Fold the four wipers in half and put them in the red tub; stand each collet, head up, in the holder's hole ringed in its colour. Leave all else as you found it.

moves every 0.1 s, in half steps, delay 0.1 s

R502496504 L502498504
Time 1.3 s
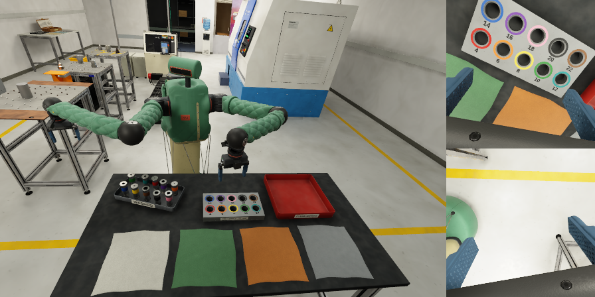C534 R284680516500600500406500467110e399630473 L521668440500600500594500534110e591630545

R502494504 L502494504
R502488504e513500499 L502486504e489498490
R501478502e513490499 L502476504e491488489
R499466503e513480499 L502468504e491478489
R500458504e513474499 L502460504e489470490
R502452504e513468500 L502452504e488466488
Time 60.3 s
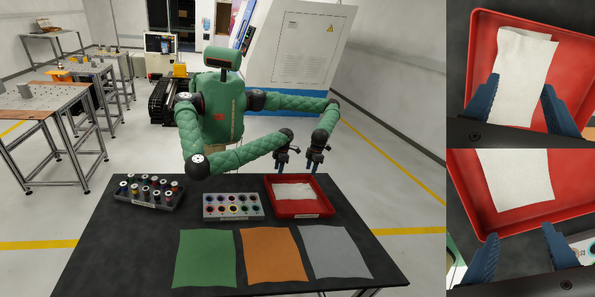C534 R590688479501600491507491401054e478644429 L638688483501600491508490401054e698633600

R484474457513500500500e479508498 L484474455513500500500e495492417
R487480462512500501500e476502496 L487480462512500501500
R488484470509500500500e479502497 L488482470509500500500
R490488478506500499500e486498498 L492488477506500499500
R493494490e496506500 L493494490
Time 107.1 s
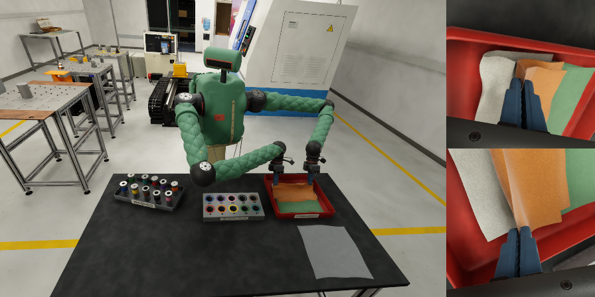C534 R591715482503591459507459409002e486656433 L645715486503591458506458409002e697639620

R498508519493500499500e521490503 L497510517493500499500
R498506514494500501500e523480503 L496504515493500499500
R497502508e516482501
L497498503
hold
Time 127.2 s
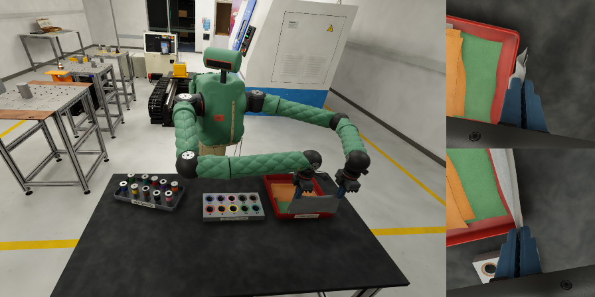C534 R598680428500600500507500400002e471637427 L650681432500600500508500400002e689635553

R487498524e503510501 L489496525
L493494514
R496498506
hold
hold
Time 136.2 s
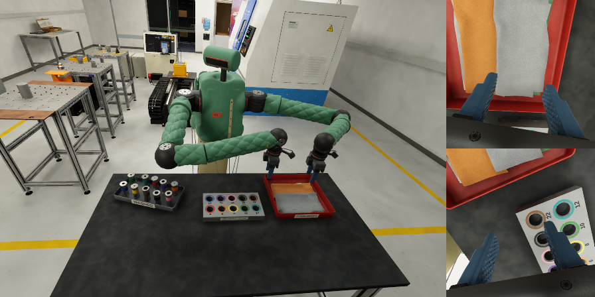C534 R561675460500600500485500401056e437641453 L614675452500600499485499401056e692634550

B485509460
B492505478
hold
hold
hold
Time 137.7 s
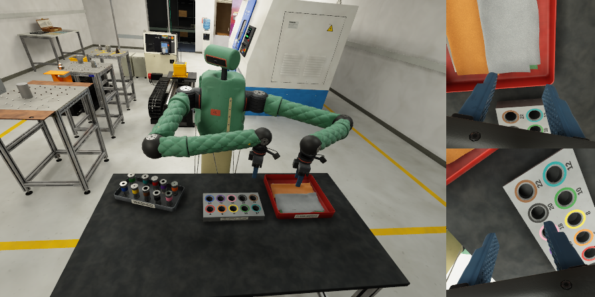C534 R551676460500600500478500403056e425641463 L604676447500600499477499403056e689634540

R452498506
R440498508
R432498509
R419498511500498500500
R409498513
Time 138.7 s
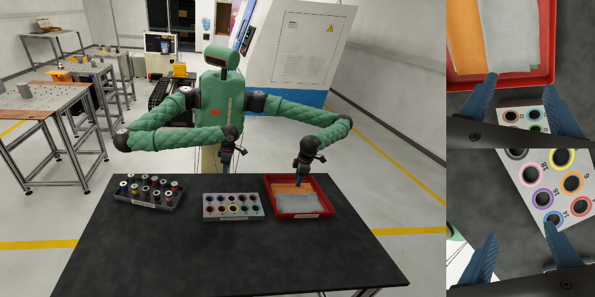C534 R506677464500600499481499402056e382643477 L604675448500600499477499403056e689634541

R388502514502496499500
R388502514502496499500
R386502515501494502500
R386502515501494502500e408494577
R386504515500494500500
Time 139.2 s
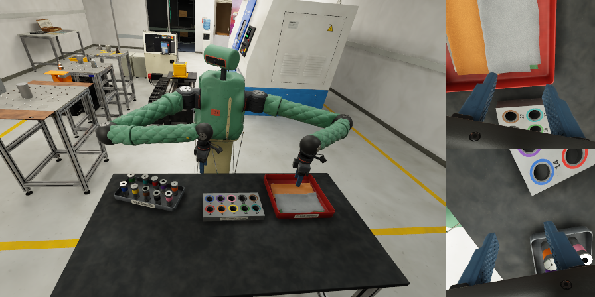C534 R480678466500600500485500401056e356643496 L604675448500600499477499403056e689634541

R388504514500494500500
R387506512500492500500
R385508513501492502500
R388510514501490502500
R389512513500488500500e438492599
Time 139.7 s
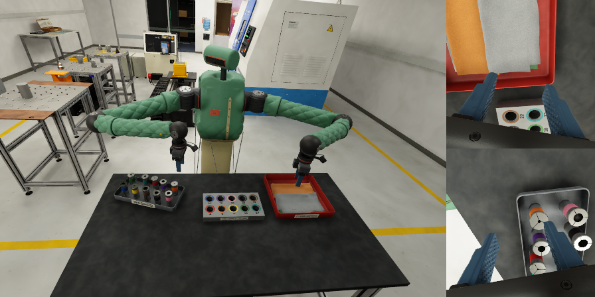C534 R450680469500600500492500400056e334642521 L604675448500600499477499403056e689634541

R388516514500488500500e438488605
R390516515500488500500e447486601
R390518515500486500500
R389520513498484501500
R392520514499484503500
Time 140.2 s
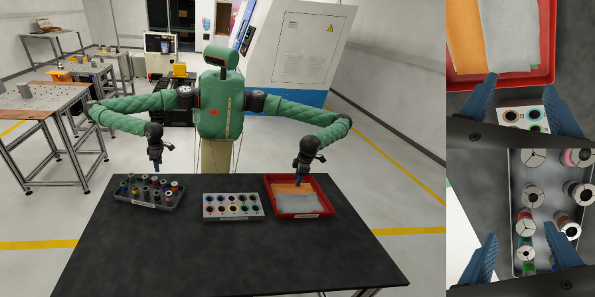C534 R420685472501600500504500400056e319638551 L604675448500600499477499403056e689634541

R400520513501484502500
R408518511500484500500
R419518511500486500500
R428514511498488501500
R442512509500490500500
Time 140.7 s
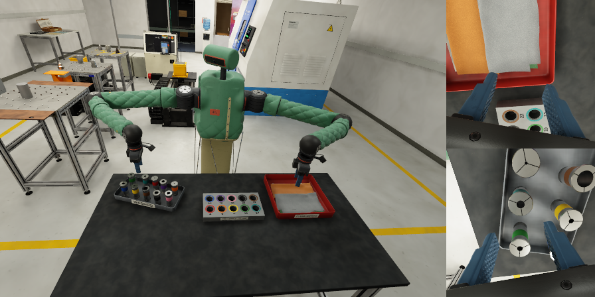C534 R396691474500600500518500402056e313635571 L604675448500600499477499403056e689634541

R452508506500492500500
R462506504500494500500
R471504504499494503500
R485502505
hold
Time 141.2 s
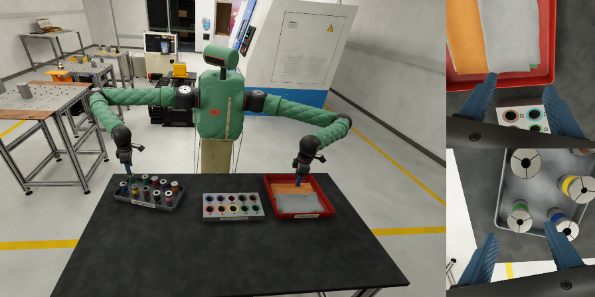C534 R385693475500600500525500403056e312633578 L604675448500600499477500403056e689634541

R503496503500500500500
R503496503
R503498501
R503504501
R505512502
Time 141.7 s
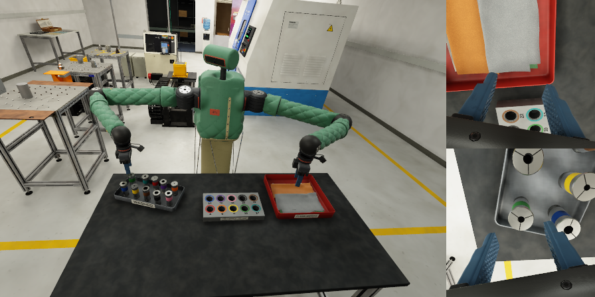C534 R385694475500600500525500403056e312633578 L604675448500600499477500403056e689634541

R508526503
R507536501
R505540502
R503540503
R501536502
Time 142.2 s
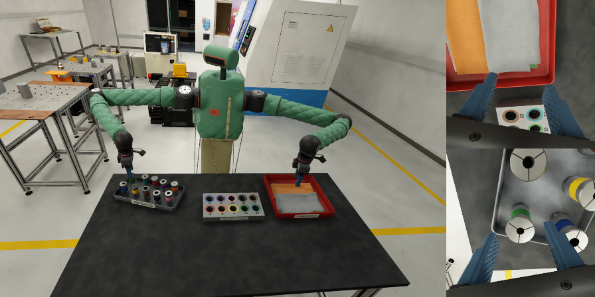C534 R386702475500600500525500403056e312635577 L604675447500600499477500403056e689634541

R501530502499502498500
R501522502
R501514502
hold
hold
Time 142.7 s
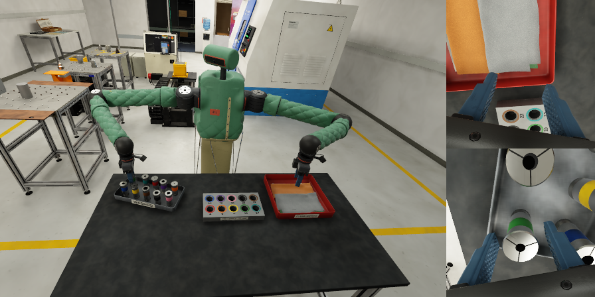C534 R386709475501600500524500403056e312635576 L604675448500600499477500403056e689634541

hold
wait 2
R503496503
hold
R503496503
hold
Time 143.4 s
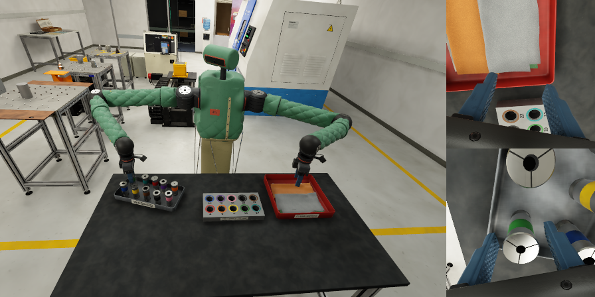C534 R386709475501600500524500403056e312635576 L604675448500600499477500403056e689634541

hold
R499496503500500500490
R496496502500500500460
R498498501501500502460
R501498502501500502463
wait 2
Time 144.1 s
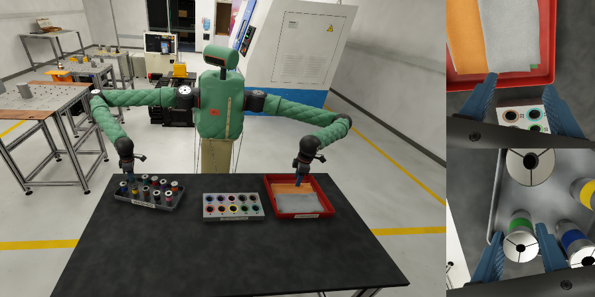C534 R386709475500600500524500403037e312635576 L604675448500600499477500403056e689634541

hold
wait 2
R501488502
R501476502
R501464502
R501454502498500501500
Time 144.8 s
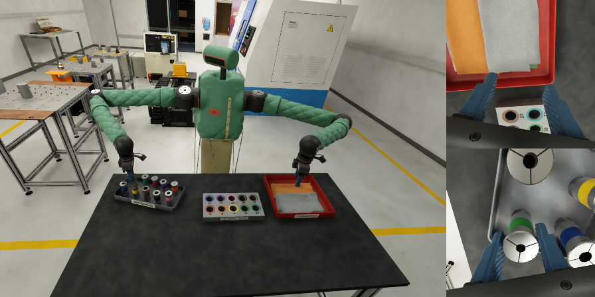C534 R386706475500600501524500403037e312635577 L603675447500600500477500403056e689634541

R503444501
R503436503
R507428501
R513426499
R535430490
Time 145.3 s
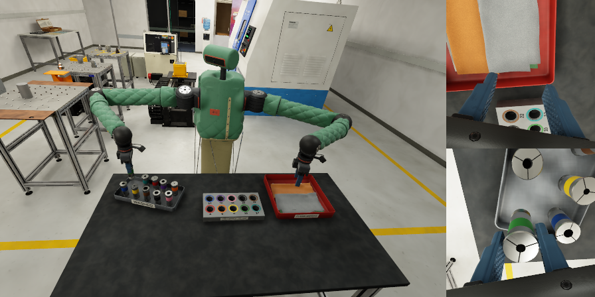C534 R387690475500600500524500403037e312633577 L604675448500600499477500403056e689634541

R560444486500504500500e509506430
R585460479501506502500
R597474475500506500500
R604490477500504500500
R602494477500506500500
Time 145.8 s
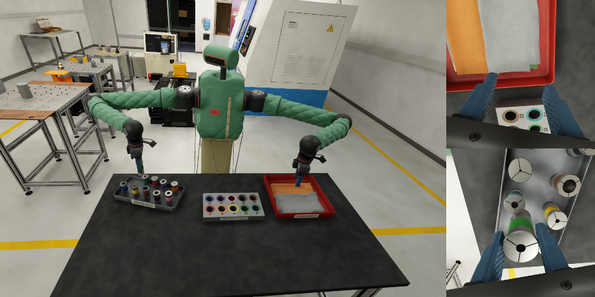C534 R407681469500600500520500402037e317636557 L604676447500600500477500403056e689634540

R602496477500506500500e540520387
R601496476499506498500e543516392
R599494476500504500500e549518392
R601496476500504500500e554522392
R599498476500506500500e558522396
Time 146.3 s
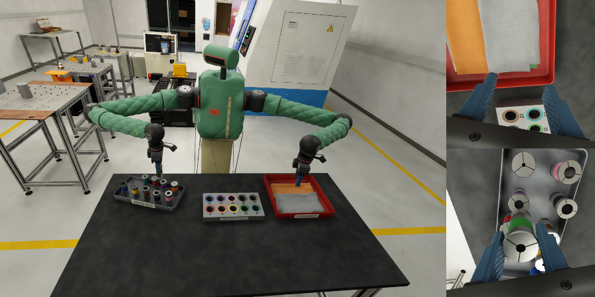C534 R434682463499600501515501401037e328641530 L604675447500600500477500403056e689634541

R601496476e566516395
R603496475498504501500e570516398
R601496476498506501500e574514402
R601494476499506498500e580510406
R601498476499504498500
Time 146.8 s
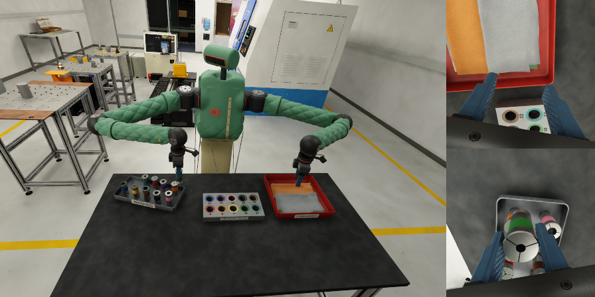C534 R461682456499600500510500401037e347644505 L604676448500600500477500403056e689634541

R601496476499504498500
R603498475500504500500
R601496476500504500500
R598496475499504498500e592506431
R598496475499504498500e595502434
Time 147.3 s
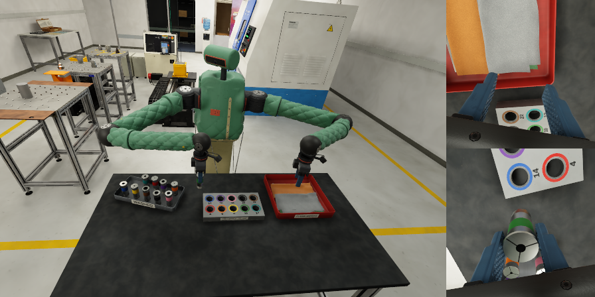C534 R488682450499600501507501400037e369646486 L604676447500600500477500403056e689634541

R597496475e593502440
R596498478498502501500
R597496477
R593496477499502498500
R589496479499502498500
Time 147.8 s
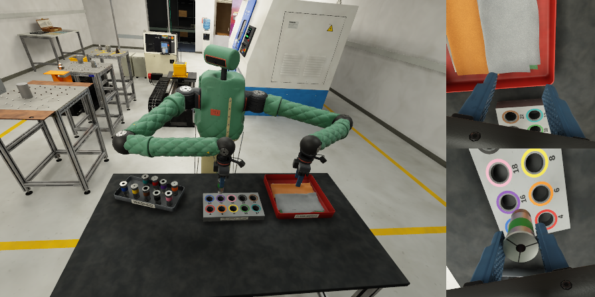C534 R517682443499600501504501400037e394646472 L604676447500600500477500403056e689634541

R583496479
R577498480
R575504481e579502475
R571512483e576502478
R560522486
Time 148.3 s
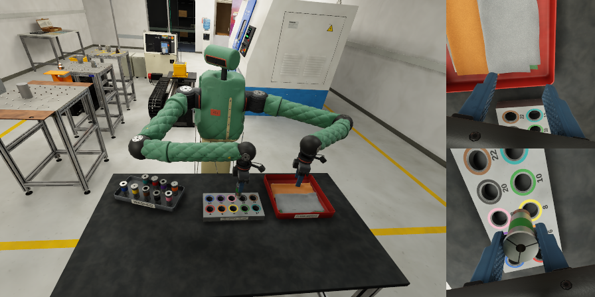C534 R536684438499600500504500400037e414646465 L604676448500600499477499403056e689634541

R542530490
R524534495
R511532499
R501532502
R498532501
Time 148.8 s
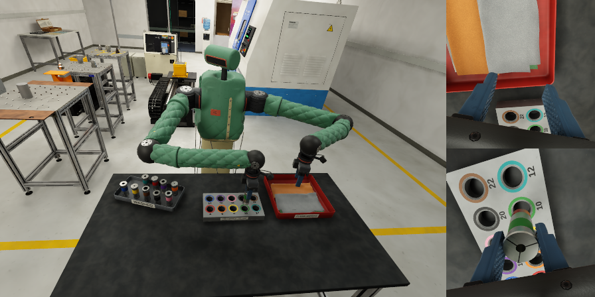C534 R543694436500600500504500400037e420651465 L604675448500600499477499403056e689634541

R498528501
R499522503
R499510503
hold
hold
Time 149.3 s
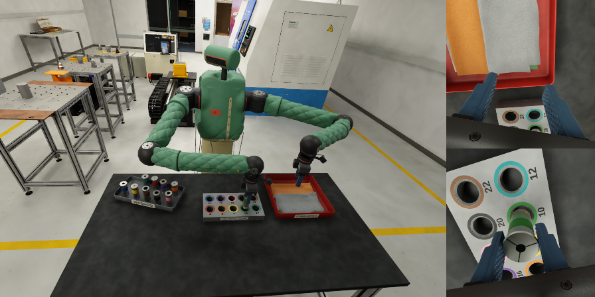C534 R543699436499600500504500400037e420654465 L604676448500600499477499403056e689634541

hold
hold
hold
R495496503
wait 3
R498498501
R498502501
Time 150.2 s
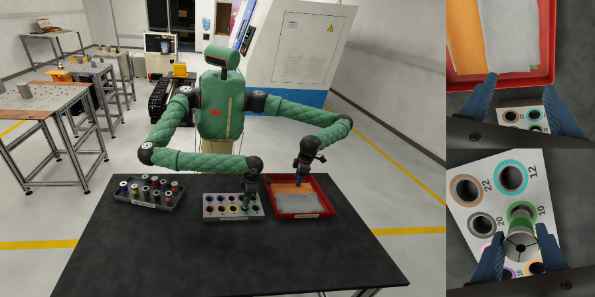C534 R543699436499600500504500400037e420654465 L604676448500600499477499403056e689634541

R498506501
R498510501
R498514501
R496516502
R497514503
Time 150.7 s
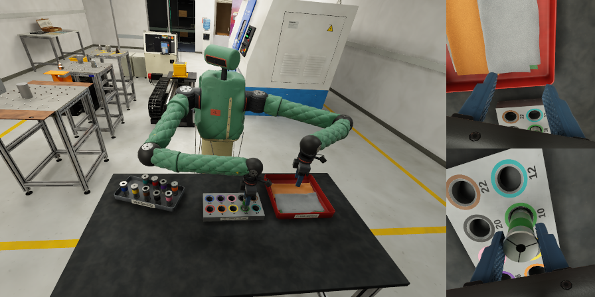C534 R543703436499600500504500400037e420656466 L604676448500600499477499403056e689634541

R497514503
R499514503
R498514501
R496510502
R497504503
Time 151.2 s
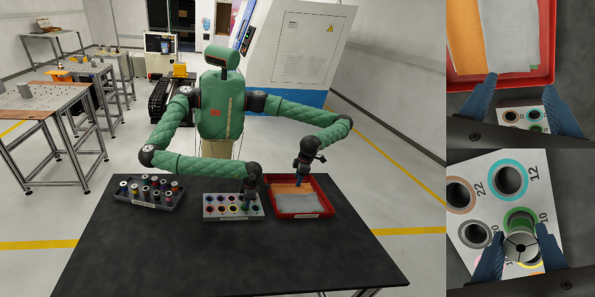C534 R542708436499600500504500400037e420659466 L604676448500600499477499403056e689634541

hold
R499500503
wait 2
R499502503
R499506503
hold
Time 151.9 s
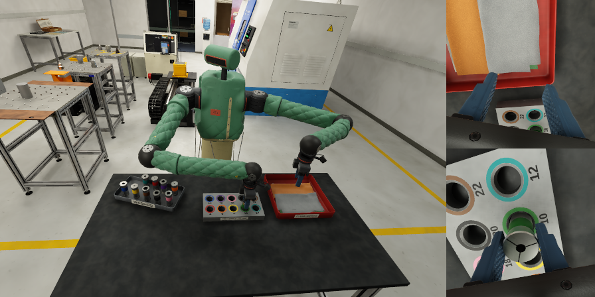C534 R542708436499600500504500400037e420659466 L604675448500600499477499403056e689634541

hold
R499508503500500500517
hold
hold
hold
hold
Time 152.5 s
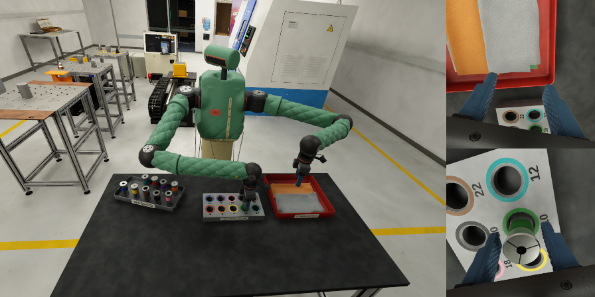C534 R543710436499600500504500400054e420660466 L604676447500600500477500403056e689634541

hold
hold
hold
hold
hold
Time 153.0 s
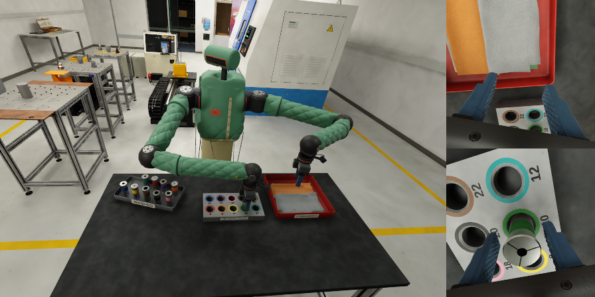C534 R542709436499600500504500400054e420659466 L604675448500600499477499403056e689634541

R498486501e507492497
R496474502
R497460503
R497454503
R493446503
R480444505
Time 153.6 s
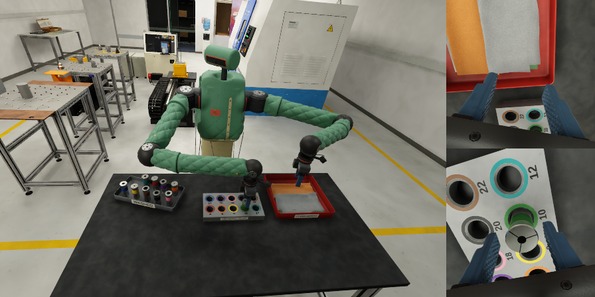C534 R542701436499600500504500400054e419654465 L604675448500600499477499403056e689634541

R451450507
R423460514
R406474517e424494522
R400486517e418494527
R400496517e418500531
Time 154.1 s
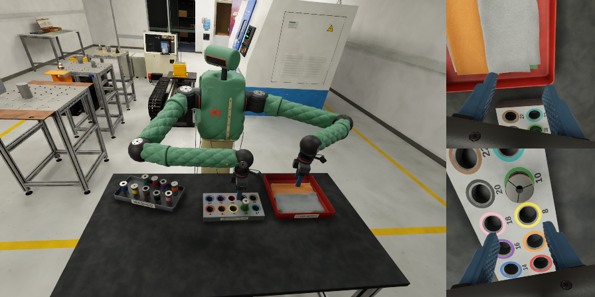C534 R526692438500600500504500400054e401650470 L604675448500600499477499403056e689634541

R400498517e417504536
R398498518e417504540
R397496516e421504543
R396498517500502500500e419504548
R394498518e418496551
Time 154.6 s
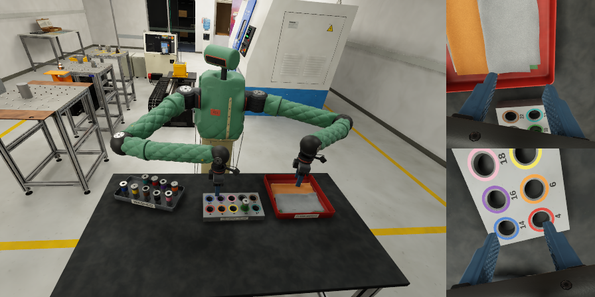C534 R499691442500600500504500400054e377650481 L604675448500600499477499403056e689634541

R396498519
R394496518
R396496517
R393498516503502501500
R396498517
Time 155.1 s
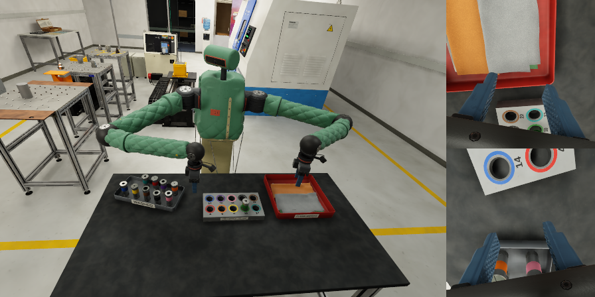C534 R472691445500600500503500400054e354648498 L604675448500600499477499403056e689634541

R394498518500502500500e433490570
R395498520e433488575
R392498519e441486573
R394498518
R396496517
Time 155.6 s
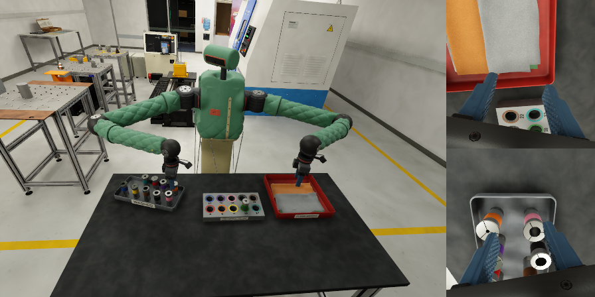C534 R441691449500600500502500400054e335645519 L604675448500600499477499403056e689634541

R398498518
R397498516500502500500
R400498517
R400498517
R406498517
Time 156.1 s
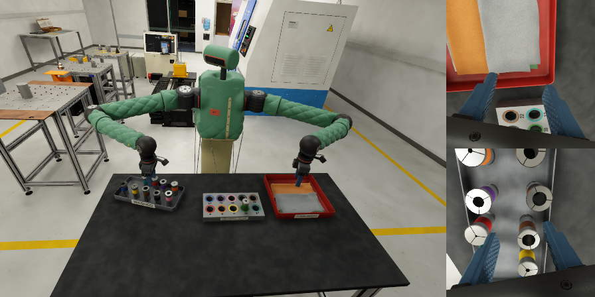C534 R417692453500600500501500400054e323642541 L604675448500600499477499403056e689634541

R410498515
R421498514e482484548
R427498514
R431504512
R433512511
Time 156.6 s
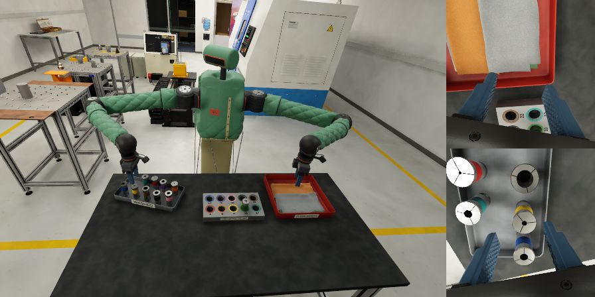C534 R393692456500600500501500400054e316638557 L604675448500600499477499403056e689634541

R445520510
R456524509
R470526507
R485524505
R493522503
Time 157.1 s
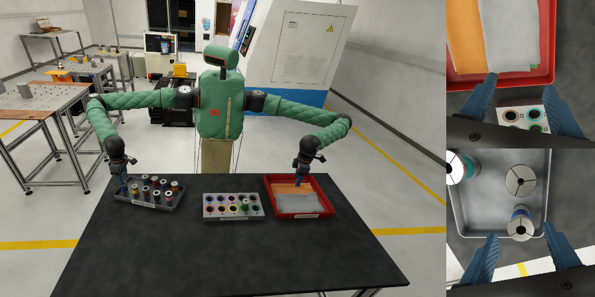C534 R382699457500600500501500400054e314637564 L604675448500600499477499403056e689634541

R497520503
R499520503
R501518502
R501518502
R501518502
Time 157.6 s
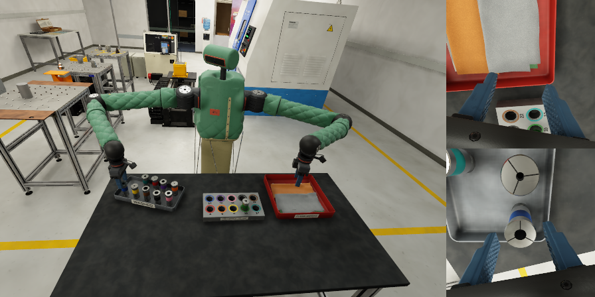C534 R381705457500600500501500400054e315638564 L604675448500600499477500403056e689634541

R501516502
R502514504
R502508504
R501504502
hold
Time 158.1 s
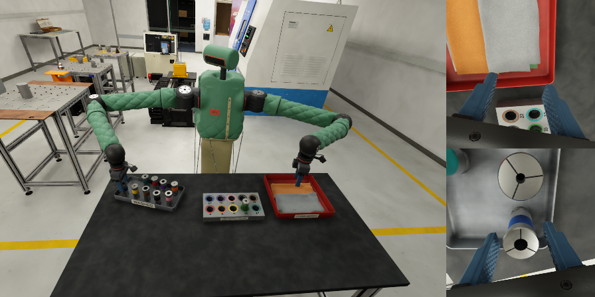C534 R381709457500600500501500400054e315639564 L604675448500600499477500403056e689634541

hold
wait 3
R505496502
hold
hold
hold
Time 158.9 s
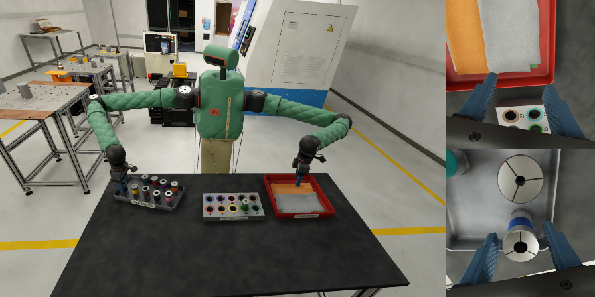C534 R382709457500600500501500400054e315639564 L604675447500600499477500403056e689634541

R501498502500500500492
hold
hold
hold
R503496503500500500460
R502496504500500500460
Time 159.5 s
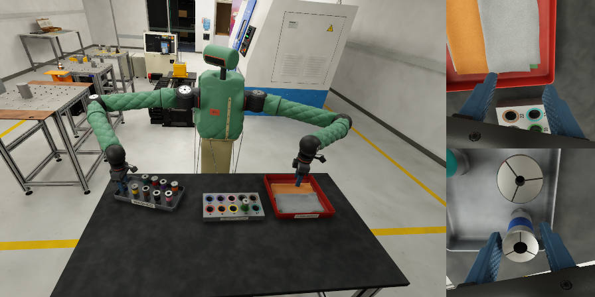C534 R382709457500600500501500400037e315639564 L604675448500600499477500403056e689634541

R501496502500500500490
R501496502501500502490
R501496502501500502490
hold
hold
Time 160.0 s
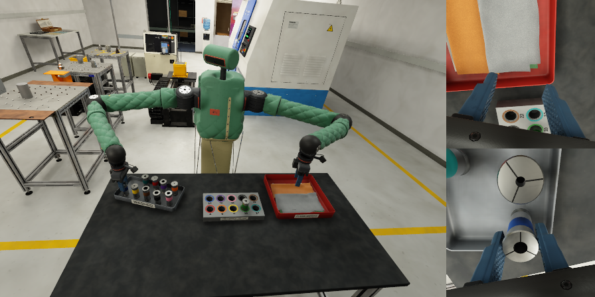C534 R382709457500600501501501400036e315639564 L604675448500600499477500403056e689634541

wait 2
R501486502
R501474502
R503462501
R503452503
R503442503
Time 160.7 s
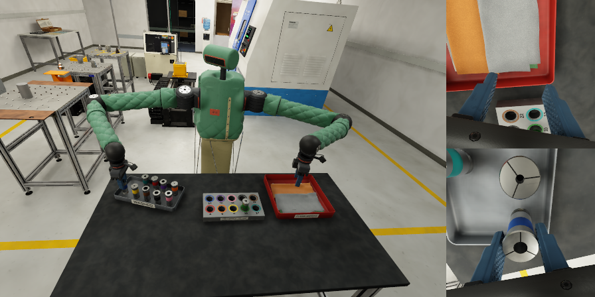C534 R382703457499600501501501400036e315638564 L603675447500600500477500403056e689634541

R503432501
R505422502
R512418501e502486481
R535422499
R562434496
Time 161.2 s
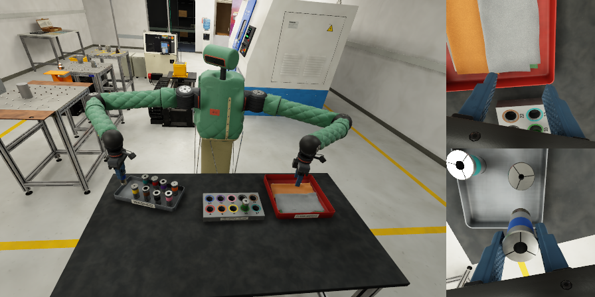C534 R387683457500600500501500400036e315635562 L604675448500600499477499403056e689634541

R585458494500500500500
R596474493
R599488494
R599494494500498500500
R594496494
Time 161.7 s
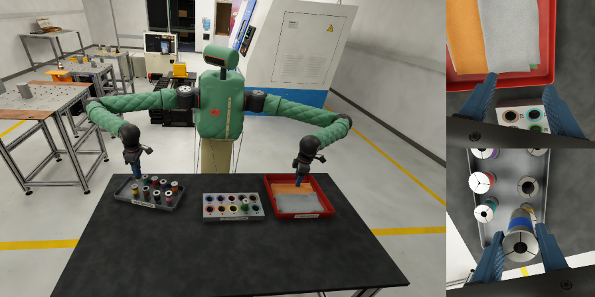C534 R411679455499600501502501400036e321638545 L604675447500600500477500403056e689634541

R596496493e538510414
R598496493e541506413
R600496493
R599496494499498498500
R601496495
